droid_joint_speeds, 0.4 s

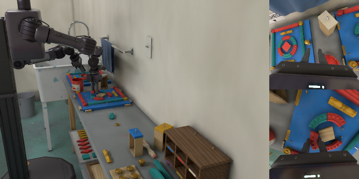R joints 72 2 -100 70 -74 -14 127, 445 42 56, 0 -1 -100, 51 -86 1, 28. L joints -25 13 1 130 -3 -76 -5, 419 275 134, 48 13 -87, -20 -94 -26, 28. Torso joints 802. Base. Camera 60 -1735 719, 34 88 -34, 93 -36 0

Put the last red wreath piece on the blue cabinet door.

[-0.02, -0.16, -0.01, -0.18, 0.01, 0.02, 0.01, 1.00, -0.11, -0.11, 0.20, 0.01, -0.24, 0.28, -0.23, 0.75, 0.000, 0.000, 0.000, 0.000]
